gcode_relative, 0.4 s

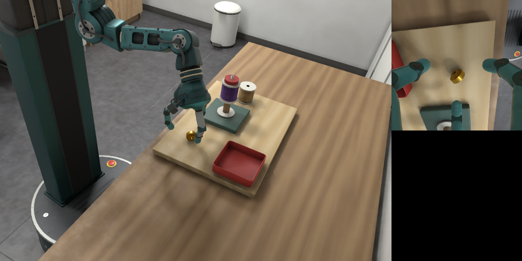R 450 41 886, 0 0 -100, -87 48 0, 88, tips 0 -53 153, 45 26 153, -45 26 152. Base. Camera 845 -594 1520, -38 65 -65, 82 57 9

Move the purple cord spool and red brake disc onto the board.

G91 G1 X2.4 Y-9.9 Z4.6 A-0.1 B0.2 C13.6 S88.1
